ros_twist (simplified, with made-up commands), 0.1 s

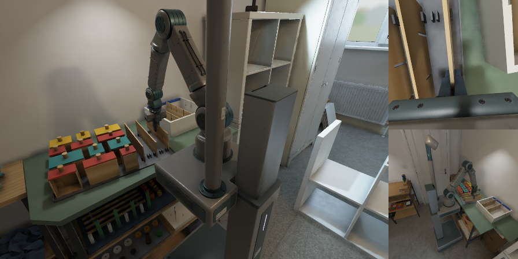R 495 2 94, 15 -3 -99, -16 -99 0, 5. Base. Camera -382 501 617, 65 -59 -48, -68 -74 -2

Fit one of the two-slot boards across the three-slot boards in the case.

twist: {linear: {x: 0.044, y: -0.050, z: 0.177}, angular: {x: 0.04, y: 0.01, z: -0.04}}
gripper: {position: 0.000}
cmd_vel: {linear: {x: 0.000, y: 0.000}, angular: {z: 0.00}}
